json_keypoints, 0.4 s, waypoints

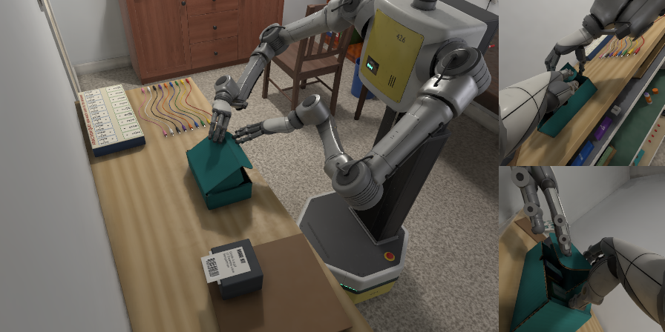R 639 -123 117, 47 54 -70, 14 74 66, 85, tips 11 2 135, 25 103 136, 6 104 135, -11 104 131. L 480 -80 82, 23 -7 -97, -92 32 -24, 39, tips 30 -104 101, 29 -155 104, 5 -165 110, -18 -153 109. Base. Camera 889 807 911, -27 -67 -69, -94 35 3
{"right": {"points": [582.3, -188.2, 201.1, 631.5, -162.3, 82.4, 646.0, -84.6, 152.2], "thumb": [10.5, 1.8, 134.7], "index": [24.5, 103.4, 136.1], "middle": [6.5, 103.6, 135.3], "ring": [-11.3, 104.1, 131.5]}, "left": {"points": [452.0, -71.6, 198.6, 452.8, -70.9, 75.0, 507.2, -89.8, 89.5], "thumb": [30.4, -104.4, 101.3], "index": [28.6, -155.0, 104.5], "middle": [5.0, -165.2, 110.3], "ring": [-18.4, -153.5, 109.3]}, "base": [0.0, 0.0, 0.000]}

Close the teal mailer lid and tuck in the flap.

{"right": {"points": [586.5, -185.9, 196.1, 631.1, -163.8, 72.6, 646.0, -77.1, 147.5], "thumb": [8.5, -9.6, 131.4], "index": [25.6, 101.8, 135.5], "middle": [6.5, 103.8, 135.3], "ring": [-11.2, 103.8, 131.2]}, "left": {"points": [472.9, -70.5, 184.8, 473.3, -70.1, 61.1, 528.3, -89.1, 75.8], "thumb": [30.4, -104.5, 101.4], "index": [29.2, -155.4, 104.2], "middle": [4.9, -165.3, 110.3], "ring": [-19.3, -157.4, 104.3]}, "base": [0.0, -0.1, 0.000]}
